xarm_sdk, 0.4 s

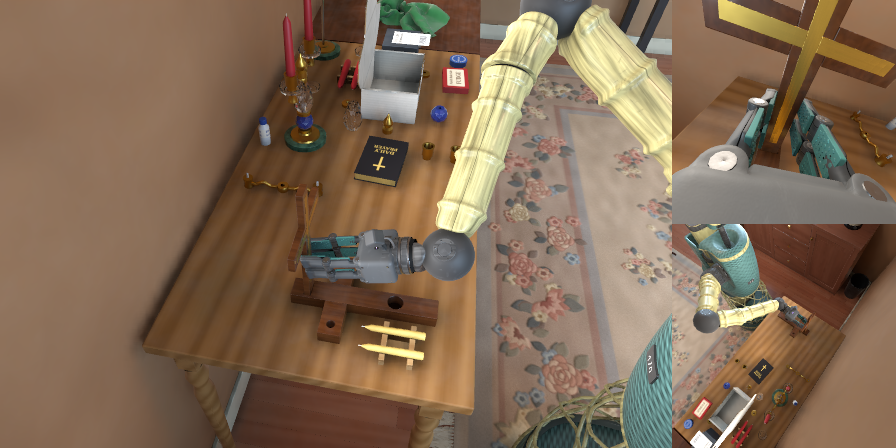R 771 11 125, 95 15 -26, 15 -99 1, 29. Camera 539 538 818, 24 -65 -73, -94 -34 -1
arm.set_servo_cartesian([771.4, 10.8, 124.5, 178.7, -74.9, 10.1])
arm.set_gripper_position(223)

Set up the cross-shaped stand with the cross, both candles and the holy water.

arm.set_servo_cartesian([771.9, 10.9, 114.1, 178.9, -74.9, 10.0])
arm.set_gripper_position(111)
